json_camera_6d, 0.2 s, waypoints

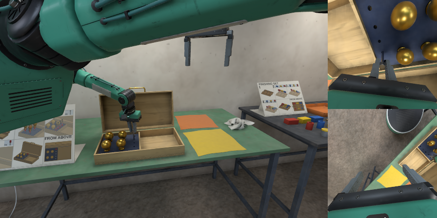R 131 -145 506, 2 95 30, -87 -14 48, 110. L -177 120 942, 7 87 49, -97 -6 24, 16. Base. Camera 494, -2 -95 -30
{"right": {"position": [0.131, -0.145, 0.506], "rotation": [-0.497, 0.270, -0.825, -0.868, -0.136, 0.478], "gripper": 0.110}, "left": {"position": [-0.177, 0.120, 0.942], "rotation": [-0.239, 0.496, -0.835, -0.969, -0.062, 0.241], "gripper": 0.016}, "base": [0.000, 0.000, 0.000]}

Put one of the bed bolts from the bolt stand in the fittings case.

{"right": {"position": [0.131, -0.145, 0.507], "rotation": [-0.497, 0.270, -0.825, -0.868, -0.135, 0.479], "gripper": 0.110}, "left": {"position": [-0.177, 0.122, 0.942], "rotation": [-0.239, 0.495, -0.836, -0.969, -0.061, 0.241], "gripper": 0.010}, "base": [0.000, 0.000, 0.000]}
